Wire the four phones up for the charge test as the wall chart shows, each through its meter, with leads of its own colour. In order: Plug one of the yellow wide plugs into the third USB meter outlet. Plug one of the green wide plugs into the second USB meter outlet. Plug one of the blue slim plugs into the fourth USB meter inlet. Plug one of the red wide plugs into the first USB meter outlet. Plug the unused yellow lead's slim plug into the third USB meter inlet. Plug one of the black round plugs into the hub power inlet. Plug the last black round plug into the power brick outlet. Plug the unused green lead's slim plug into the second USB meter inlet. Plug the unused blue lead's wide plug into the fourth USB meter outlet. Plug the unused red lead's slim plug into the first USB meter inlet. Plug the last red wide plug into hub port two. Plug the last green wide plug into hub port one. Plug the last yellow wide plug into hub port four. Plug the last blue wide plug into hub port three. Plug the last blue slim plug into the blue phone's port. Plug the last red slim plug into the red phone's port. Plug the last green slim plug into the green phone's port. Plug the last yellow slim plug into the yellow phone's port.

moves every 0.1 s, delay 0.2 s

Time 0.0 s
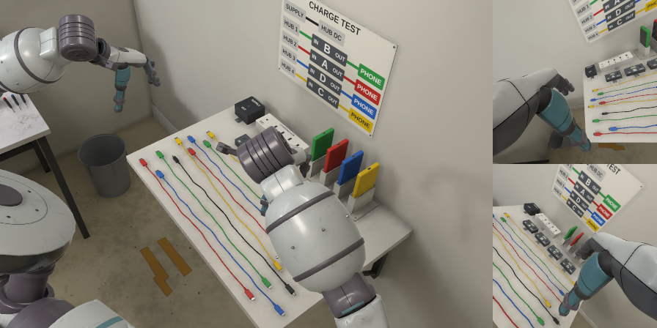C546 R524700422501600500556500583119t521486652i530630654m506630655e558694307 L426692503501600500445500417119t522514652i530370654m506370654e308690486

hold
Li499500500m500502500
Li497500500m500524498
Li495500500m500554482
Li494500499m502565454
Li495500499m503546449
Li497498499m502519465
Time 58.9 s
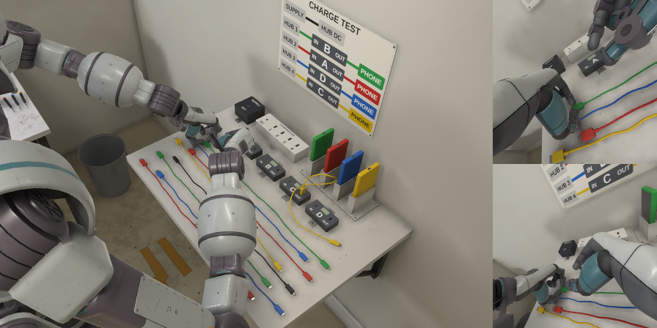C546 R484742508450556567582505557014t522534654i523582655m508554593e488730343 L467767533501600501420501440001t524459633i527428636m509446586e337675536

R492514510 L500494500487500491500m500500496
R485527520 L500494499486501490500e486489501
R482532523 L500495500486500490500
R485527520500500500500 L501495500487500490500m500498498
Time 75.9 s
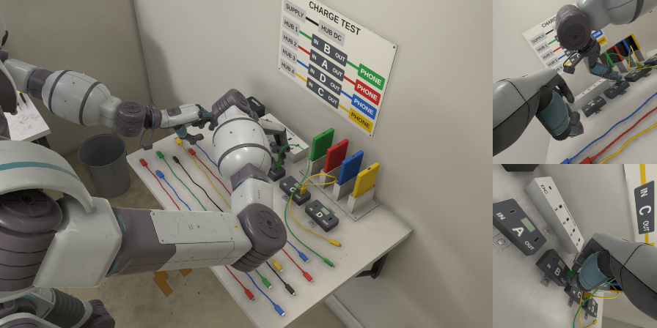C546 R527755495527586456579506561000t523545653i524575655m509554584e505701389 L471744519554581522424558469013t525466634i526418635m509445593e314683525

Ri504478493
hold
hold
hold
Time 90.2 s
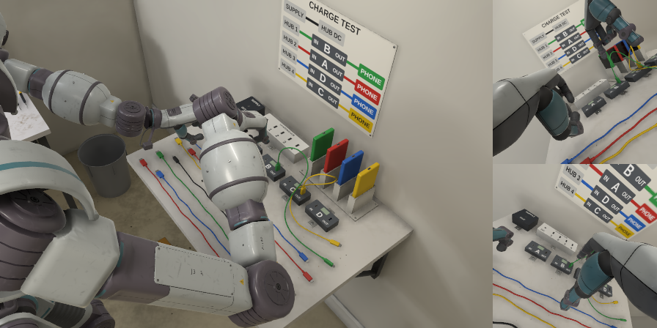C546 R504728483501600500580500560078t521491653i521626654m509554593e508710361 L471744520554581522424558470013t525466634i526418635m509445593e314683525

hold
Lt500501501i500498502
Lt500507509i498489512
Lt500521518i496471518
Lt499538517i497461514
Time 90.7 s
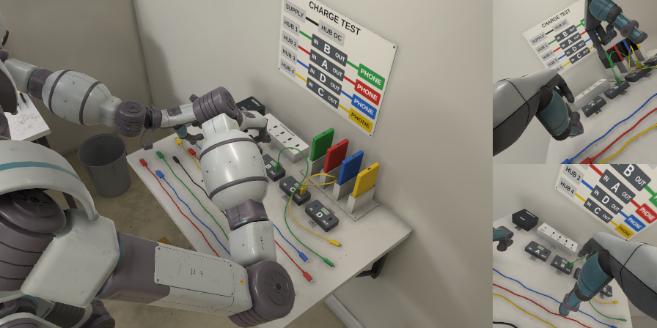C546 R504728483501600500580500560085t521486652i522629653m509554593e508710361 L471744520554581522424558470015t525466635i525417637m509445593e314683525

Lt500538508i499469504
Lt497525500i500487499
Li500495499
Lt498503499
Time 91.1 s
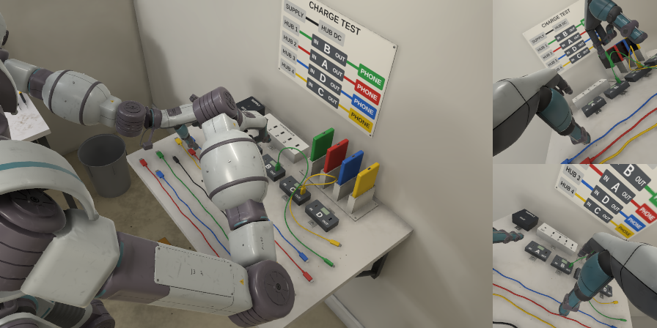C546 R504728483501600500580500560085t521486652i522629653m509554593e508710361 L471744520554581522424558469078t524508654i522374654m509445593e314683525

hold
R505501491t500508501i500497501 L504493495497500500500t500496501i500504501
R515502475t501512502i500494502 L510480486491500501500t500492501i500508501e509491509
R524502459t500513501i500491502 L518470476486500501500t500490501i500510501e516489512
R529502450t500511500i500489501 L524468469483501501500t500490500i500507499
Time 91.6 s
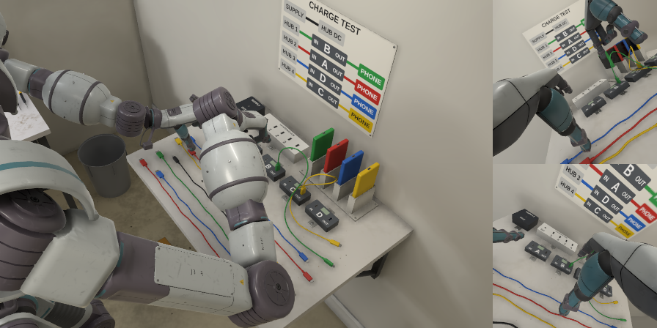C546 R505728481501600499580500560079t521491653i522628653m509554593e509710356 L472743518554582520425557468079t522511653i522377655m509445593e315682526

R530502448500500501500t500510500i500490500 L527475463481501501500t500490500i500505498
R530504448t500510500i500491500e508488441 L528486461480501501500t499490500i499506499
R529503450t500509497i500491500e507484441 L530493460481501501500t499489500i499508500
R530502450t501510490i500490496e505482441 L532497459481501501500t500489500i500510500
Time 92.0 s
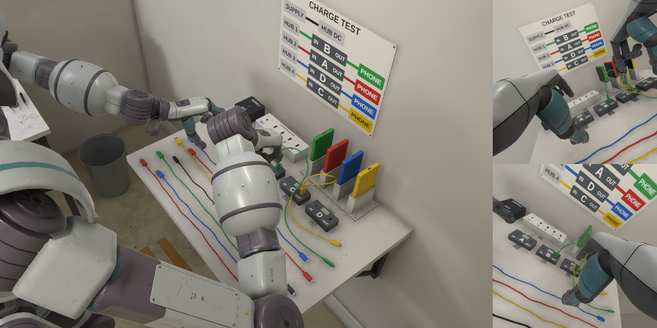C546 R516729464501600500580499560059t522505653i522615655m509554593e512709339 L480732506553585501424548457062t522499653i522387655m509445593e322681529

R530504449t502511484i500491493e501481442 L532499457482501501500t500489500i500510500
R530507449t502508484i501492488e498479442 L532501456482501501500t500490500i500510500
R527514452t501506489i502492485e494479445 L532500456482501501500t500491500i500510500
R525525457t500507495i502491488e491482450 L532500457481500501500t500491500i501511500
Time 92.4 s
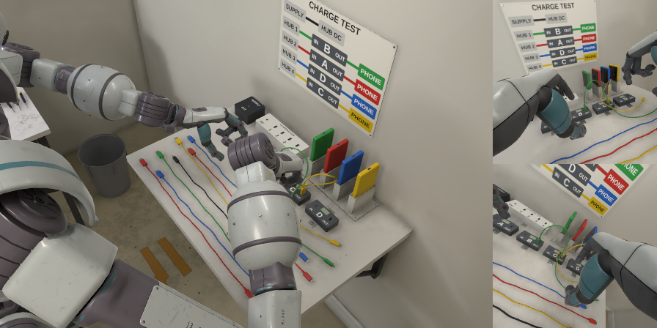C546 R529731441500600499580500560036t524521640i522600649m509554593e513699309 L494731486551582475422532446040t521484653i521400655m509445593e341692528

R521538462t500509499i502491494 L531502457481500501500t500491500i501511500
R519544467t500509500i501491498 L532502458482500500500t500491500i501511500e536524485
R516544472i501490500 L532501457482501500500t500490500i500505500
R514541476i501495500 L532501457482501500500t500497500i500504500
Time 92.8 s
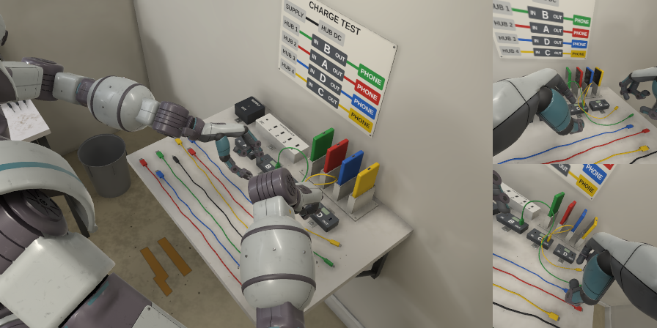C546 R538740425500600499580500560023t524529633i525589636m509554593e510695294 L506731470550575456422518440025t521474653i522412655m509445593e352699525

R510530483t500504500i500495500 L529501459482501501500t500496500
R505515491t500496499i500498499 L526501463484500501500t500498499i500504499e529519481
Rt501499499i501495498m500500498 L519500474489500500500t501493498i501508498m500500497
R499500501t500499500i500499500m499500500 L509500488t500499500i500501500m500500501
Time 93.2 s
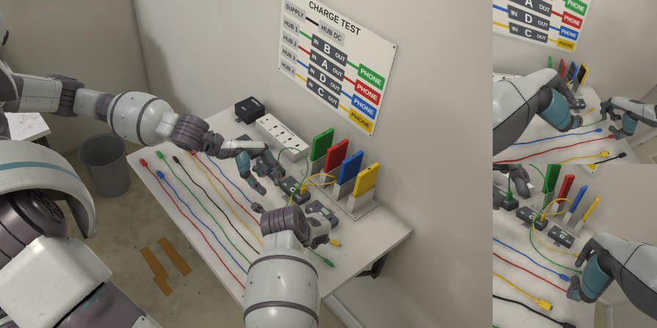C546 R544756415500600499580501560011t524535633i526581635m509554593e506694285 L519731451549561438421501439014t521467653i523418655m509445593e367708517

Rt500503501m500500501 Lt500496500i500503500m500500499
Rt500504500 Lt500492498i501507498m500500496
Rt500502499i500498499m500500499 Lt500502501i500497501m500500501
Rt500501500i500500501m500501500 Lt500505501i499494501
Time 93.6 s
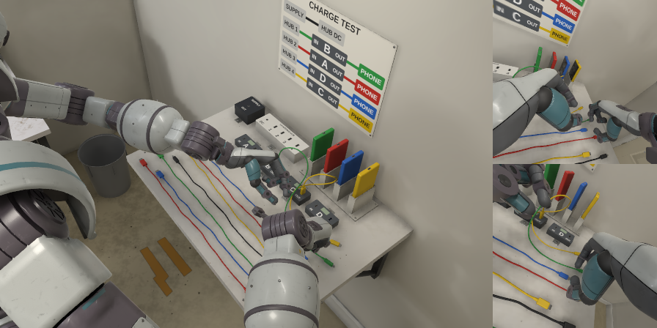C546 R544757415500600499580500560010t524535633i526578635m509554593e505694285 L524730444549555432421495439006t522461653i524424654m509445591e372711514

Ri500499500 Lm500500503
Rt500503499i500497499m500500499
Rt500501500i500501500m499500500
R500506500 L501504498
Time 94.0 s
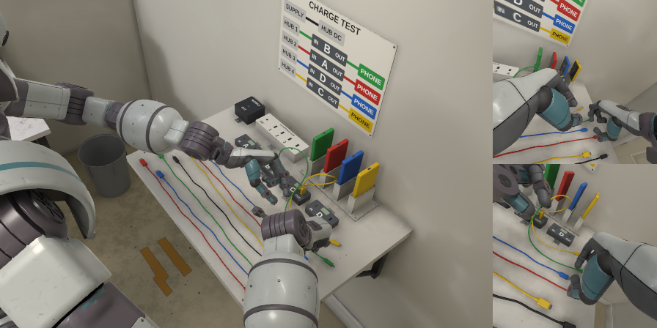C546 R544757415500600499580500560009t524537633i526578636m509555593e505694285 L524730444549555432421495439010t522464653i523420655m509446593e372711514

R500516501500499500500m500500501 L504511494499499500500
R500524501 L506517490
R500524500 L507519489
R500519500 L506514492500499500500
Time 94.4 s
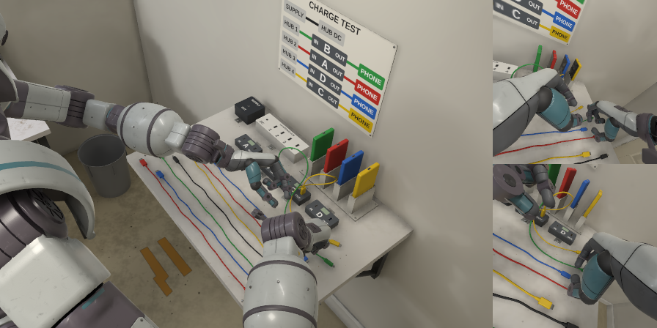C546 R544761415500600499580500561008t524538633i526578635m508554593e505695285 L525733443549555432421495439011t522464653i523420655m509446593e373713512

R499515500e498503501 L503508496
R500509500
hold
hold
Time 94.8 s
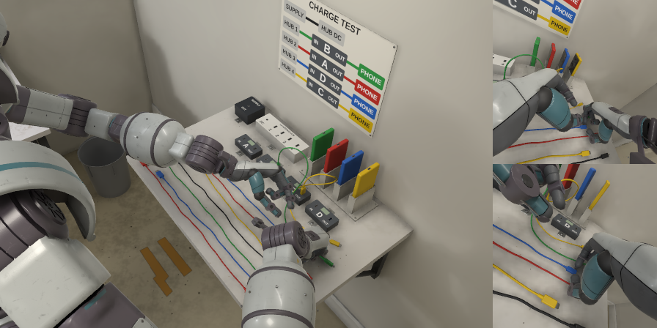C546 R544768415500600499579500561008t524538633i526579635m508554593e503698286 L527738440550555433422495438011t522464653i523420655m509446593e374717507

hold
hold
hold
Rt499504500i500496500
Rt500505500i501495500
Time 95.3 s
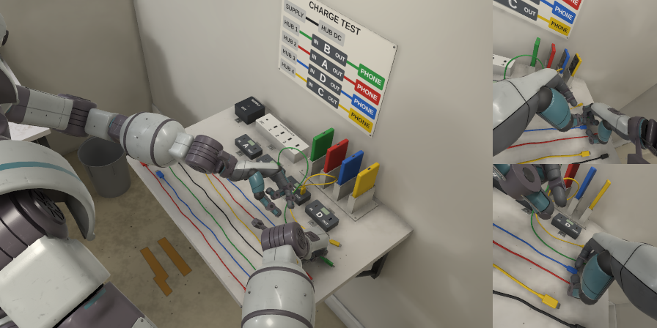C546 R544769415500600499579500561008t524538633i526579635m508554593e503698286 L527738440550555433422495438011t522464653i523420655m509446593e374717507

Rt500505500i501495500
Rt500503500i500495500
Rt500502500i500495500
Rt500503500i501495500
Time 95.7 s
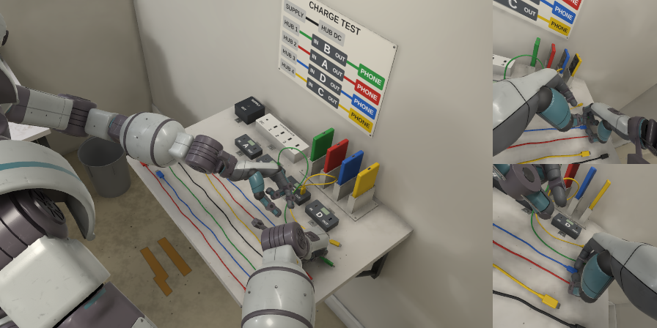C546 R544769415500600499580500561001t524543633i527573636m508554593e503698286 L527738440550555433422495438011t522464653i523420655m509446593e374717507

Rt500500499i500498499
Rt501503498i501495497m500500498
R500498500t501504498m500500496
R499493501
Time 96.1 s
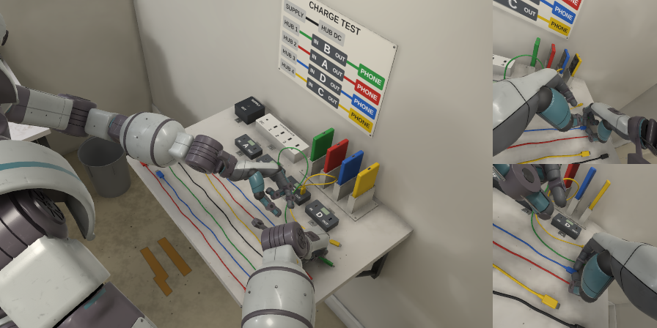C546 R544769415500600499580500561000t524543633i527570636m508554593e503698286 L527738440550555433422495438011t522464653i523420655m509446593e374717507

R499489501503500502500t500505498i501495498m500500496
R499488501508500506500t500506498i501494498m500500496
R500488500512500509500i501494497m500500496 L504507494
R500488500513500510500t501507497i501493497m500500496 L511521484e511511485
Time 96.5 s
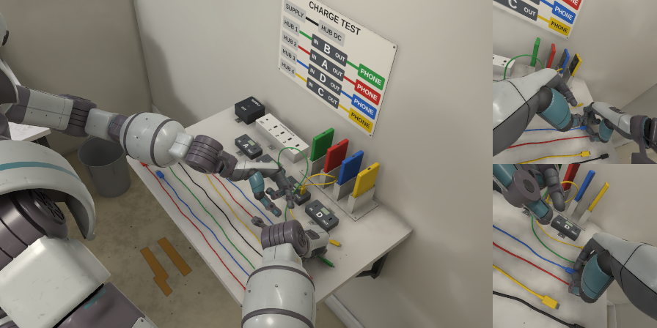C546 R543766415499600502580500561000t524543633i527570636m509555588e503696284 L527738440550555433422495438011t522464653i523420655m509446593e374717507

R500489500513500510500t501508496i501493496m500500497 L516530477
R499490501514500510500t501509496i501492496m500501497 L517530478
R500491501511501508500 L512522484500500500500
R499494501t502510495i502491495m500501497 L505511492
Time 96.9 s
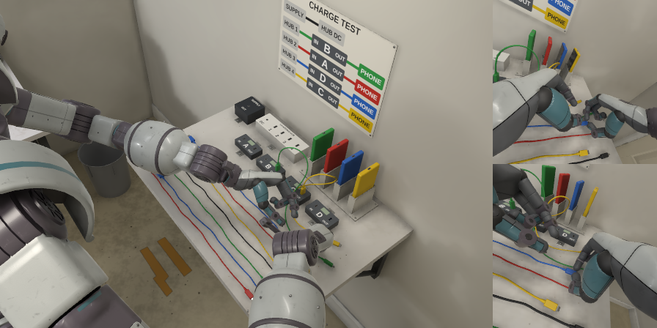C546 R543761416487598517580500561000t524543634i527570636m509555583e503692279 L531745435550554432422495438011t522464653i523420655m509446593e378721502

R499498501502500501500
hold
hold
hold
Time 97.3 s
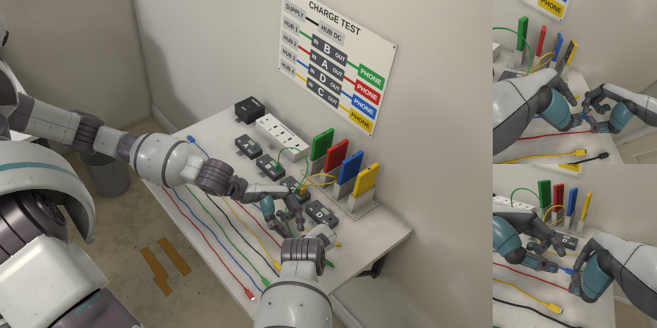C546 R542759417480594527580500560000t524543634i527570636m509556580e502689276 L534751431549554432421495438011t522464653i523420655m509446593e380724497

L502508494500498499500
L503514489500496498500
L504517486
L506511488e503510484
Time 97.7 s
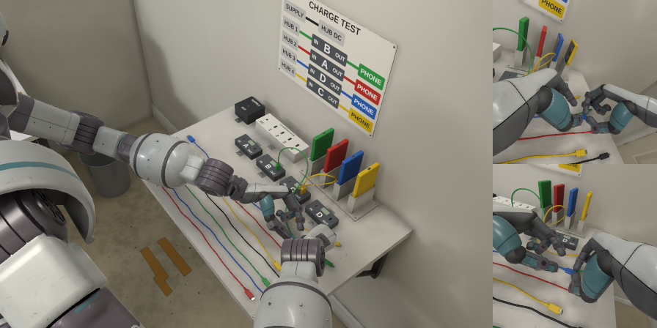C546 R542759417480594527580499560000t524543634i528570636m509556580e502689276 L534753429551554433422495437011t522464653i523420655m509446593e379728492

L507508491e505505490
L505507493e504504492
Le502502496
hold
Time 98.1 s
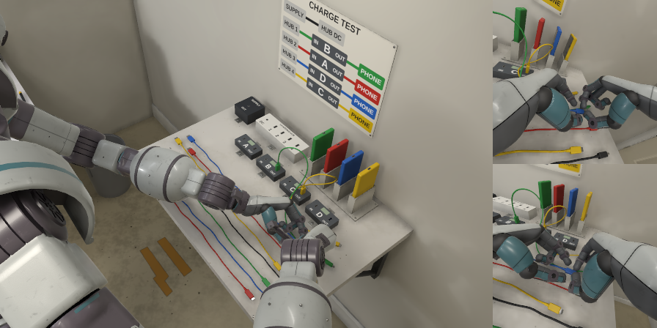C546 R542759417480594527580499560000t524543634i528570636m509556580e502689276 L536757425553554434423496436011t522464653i523420655m509446593e381731488

hold
L500500499
hold
hold
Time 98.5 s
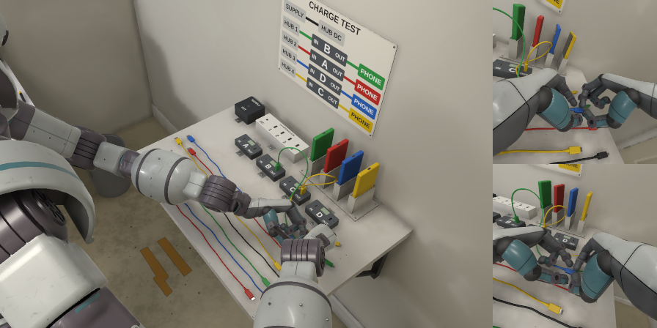C546 R542759417480594527580499560000t524543634i528570636m509556580e502689276 L537758425553554434424496436011t522464653i523420655m509446593e381731487

hold
L501500501500503498500t500496500i500502500
L501500501501506497500t500495500i501504500
L501501502501505498500t500495500
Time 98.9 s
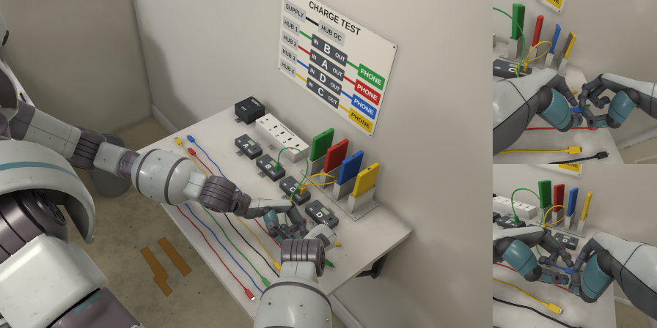C546 R542759417480594527580499560000t524543634i528570636m509556580e502689276 L537758424553554434423496436011t522464653i523420655m509446593e381731487

Lt499496500i500504500
Lt500496500i500504500
R500500499 L500499500t500496500i500504500
Lt500496500i500504500
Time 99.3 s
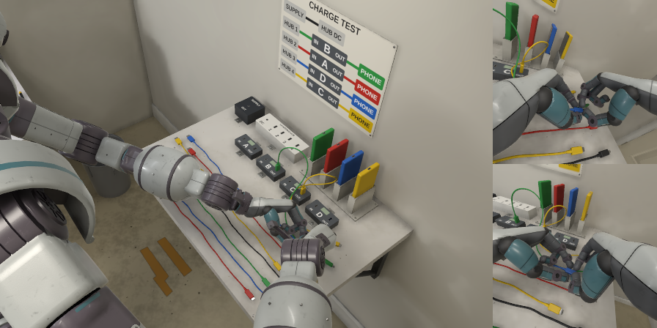C546 R542759417480594527580500560000t525543634i528570636m509556580e502689276 L537758425550553432420499440002t521458653i524425655m509446593e383729490

Lt500497499
Lt501490497i502510497m500500497
Lt502484495i503516495m500501496
Lt502482495i503517494m500500496
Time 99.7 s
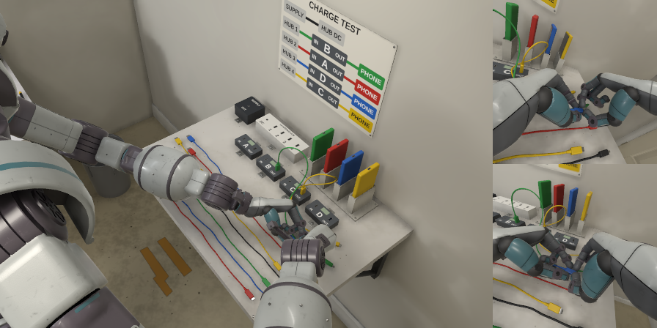C546 R542759417480594527580499560000t525543634i528570636m509556580e502689276 L537758425550553432420499440000t521456653i524427655m509446593e383729491

Lm500500496
Lm500500496
Lm500500496
Lt504484494m500500497
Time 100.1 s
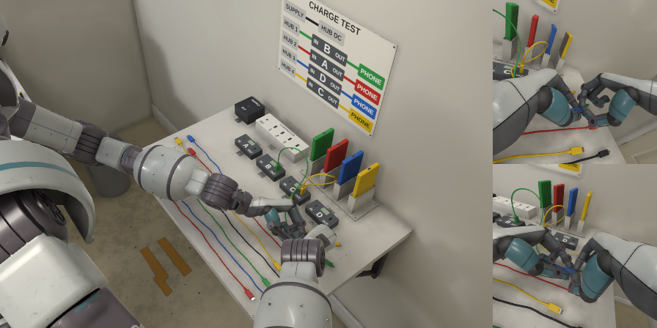C546 R542759417480594527580499560000t525543634i528570636m509556580e502689276 L537758425550553432420499440000t521455653i524428655m509446587e383729491

Lt506484494
Lt506484495
Lt506484495
hold
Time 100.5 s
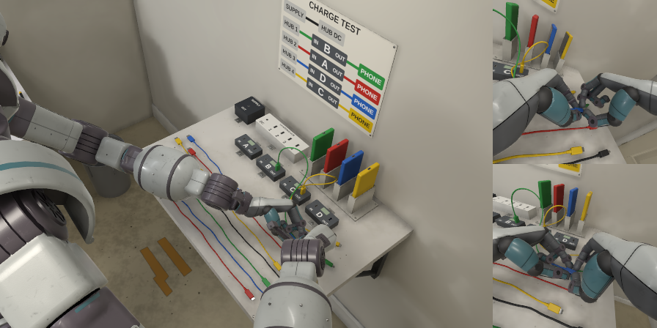C546 R542759417480594527580499560000t525543634i528570636m509556580e502689276 L537758425550553432420499440000t523455653i524428655m509446584e383729491

Rt500510496m500500499
hold
hold
hold
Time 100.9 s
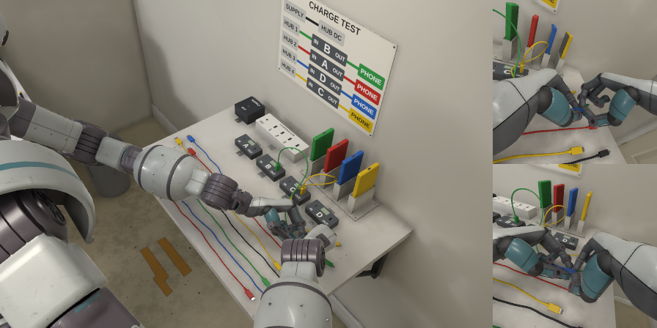C546 R542759417480594527580500560000t524543634i527570636m509556579e502689276 L537758425550553432420499440000t524455653i524428655m509446583e383728491

hold
Rt500505498i501495497
R500500500t501500500i500499500
Rt500499500i500501500
hold
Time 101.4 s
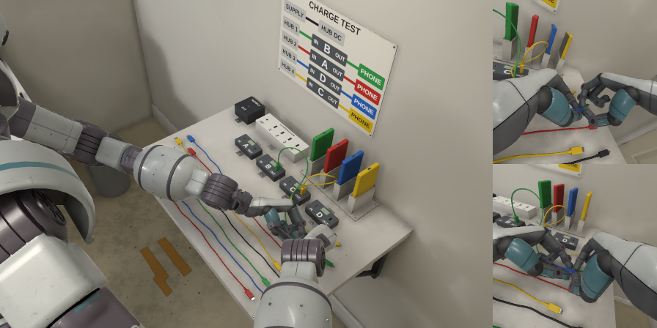C546 R542759417480594527580500560000t524544634i528570636m509556579e502689276 L537758425550553432420499440000t524455653i524428655m509446583e383728491

Rt500498500i500502500
Rt500498500
Rt500495500i499506500m500500501
Rt500493500i499511499m500499506
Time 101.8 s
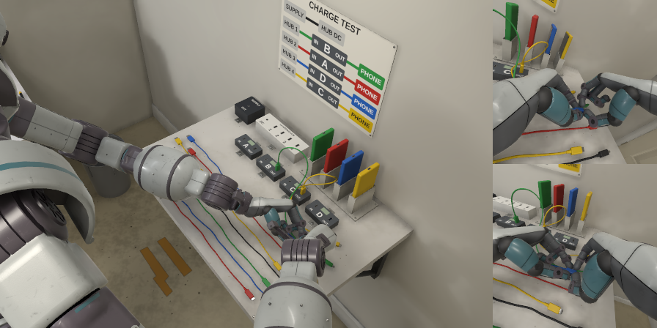C546 R542759417480594527580499560001t524542634i527572636m509556579e502689276 L537758425550553432420499440000t525455653i524428655m509446583e383728491

Rt500495500i499508499m500498509
Rt500499499i499503499m500498509
R500499500m500500507
Ri500499500m500501505
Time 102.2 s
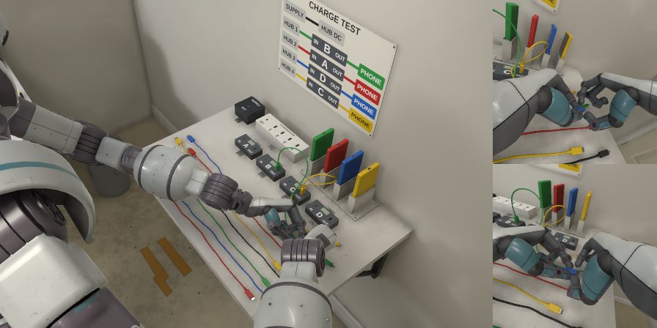C546 R542759417480594527580499560011t524536634i526581635m509554588e502689276 L537758425550553432420499440000t526455653i524428655m509446583e383728491

Ri500499500
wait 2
R500499500
R503494496502500502500
R508484490506500504500
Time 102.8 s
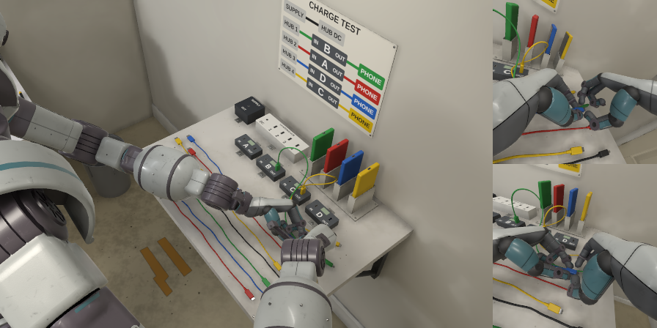C546 R542759417480594527580499560010t524537633i526580635m509555592e502689276 L537758425550553432420499440000t526455653i524428655m509446583e383729491

R514478482508500506500
R518479475510500508500
R517485477508500507500
R511492486505500504500
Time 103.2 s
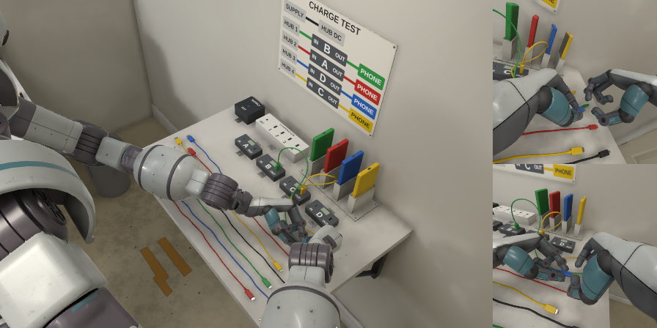C546 R546752412475591534580499560010t524537633i526580635m509555592e503679269 L537758425550553432420499440000t526455653i524428655m509446583e383728491

hold
hold
hold
hold
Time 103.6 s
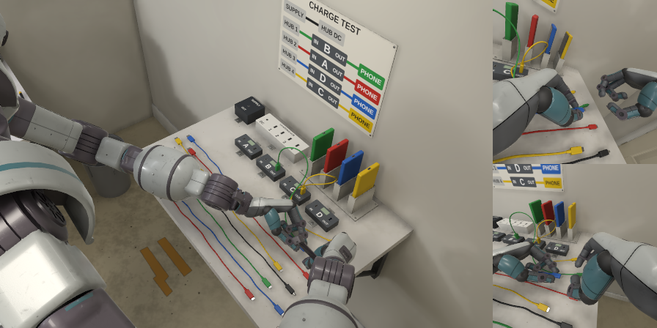C546 R549749408470587540580500560010t524537633i526580635m509555592e503674267 L537758425550553432420499440000t526455654i524428655m509446583e383729490

L502485504507501504500
L504470509513502509500e527470529
L507458512517502511500e537460534
L505462511517502512500e539460529
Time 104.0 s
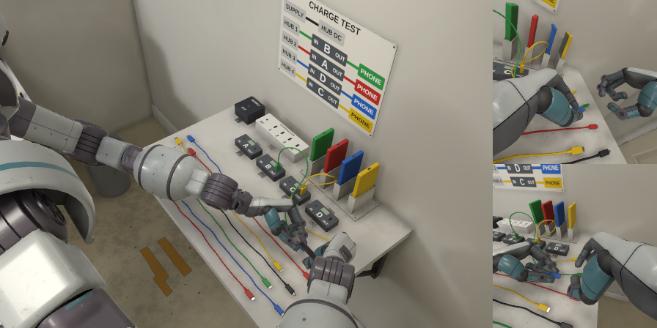C546 R549749408470587540580500560010t524537633i526580635m509555592e503674267 L537757425549556433420499440000t526455654i524428655m509446583e384727492

L505462510518502512500e541461524
L505461511518502512500e543459520
L506462511518502512500e543458515
L508466513518502513500e543458510
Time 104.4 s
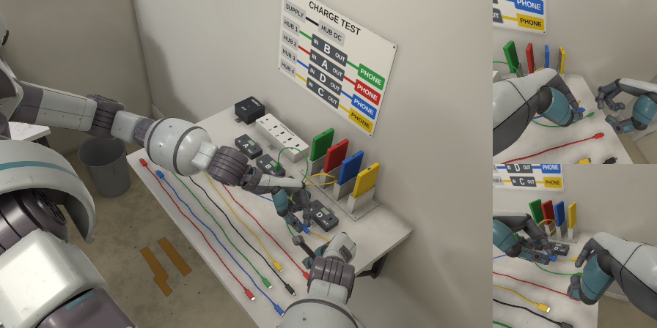C546 R549749408470587540580500560010t524537633i526580635m509555592e503674267 L539741431538576447419500442000t526455653i524428655m509446583e398712504

L510471516518502513500e542458506
L513477519518502513500e540460503
L515485523518502512500e537462501
R499499498500500499500 L517490526518501512500e534465498
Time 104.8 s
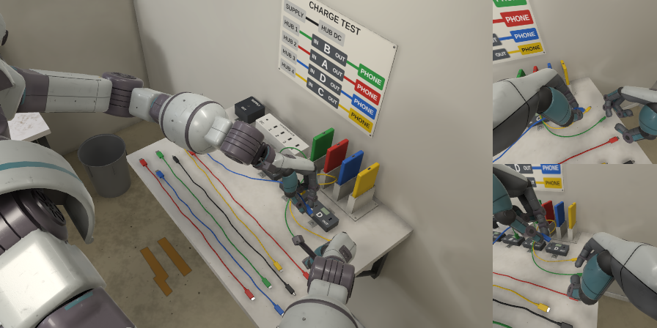C546 R549749408470587540580500560010t524537633i526580635m509555592e503674267 L541728437523591467418501443000t526455654i524428655m509446583e414696508

R493493490500500494500 L519495529518501512500e532467495
R486487480501499488500 L520498528517502511500e530470491
R481485474501498485500e489464472 L516503523516501510500e526476490
R481485474501498484500e491460475 L512506518515501509500
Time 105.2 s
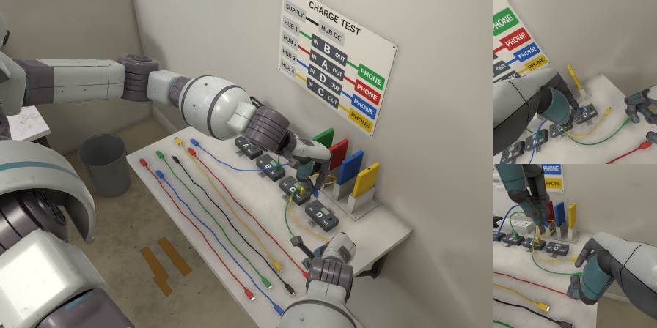C546 R548748406473588540580497560010t524537633i526580635m509555592e503673265 L547724448507599490416500445000t526455654i524428655m509446583e428682508

R484486477501498484500e491466480 L510511513514501509500
R491489482502498484500e490475483 L509516511514501509500
R497493486501498484500e492484489 L507522506514501509500
R507497492501498483500e492500494 L505529502516501510500
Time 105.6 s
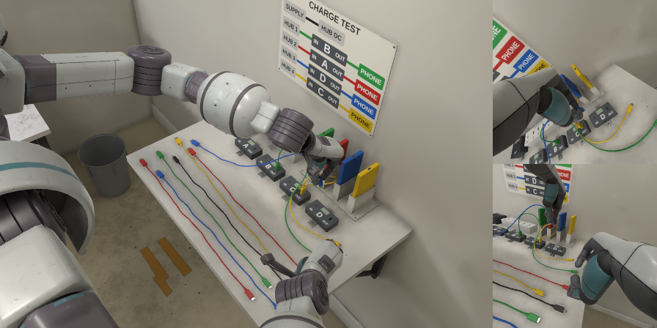C546 R542742396492591540576479562010t524537633i526580635m509555592e498658254 L552726457493599511415500447000t526455654i524428655m509446583e438674503

R517501499502498481500e489521498 L504535498517502510500
R527508506502498481500e486541502 L503539496516502510500
R534510510502498481500 L502538497513501508500
R534510512501498482500 L501531498508501505500
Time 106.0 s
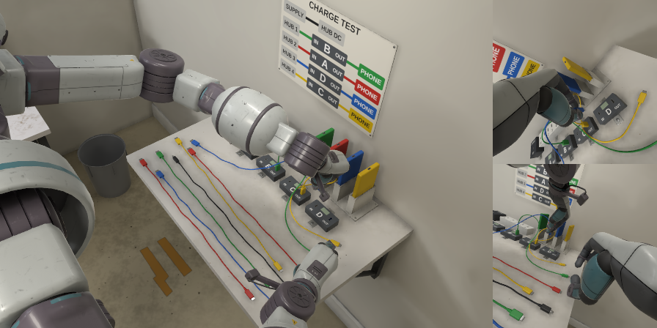C546 R545740393513590542566460564010t524537633i526580635m509555592e494657251 L554737460479593532415499448000t526455654i524428655m509446583e447673493

R528510510501499484500 L499525499
R517505507501499490500 L499512501
L499504501
hold
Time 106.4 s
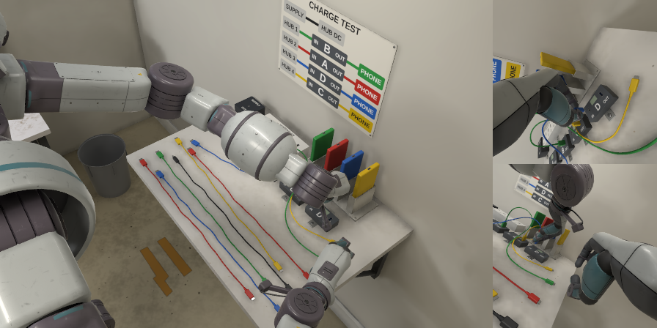C546 R560744398535582544551443565010t524537633i526580635m509555592e487680255 L554751460472586543414498449000t526455654i524428655m509446583e451677483

R499501499500501500500
hold
hold
hold
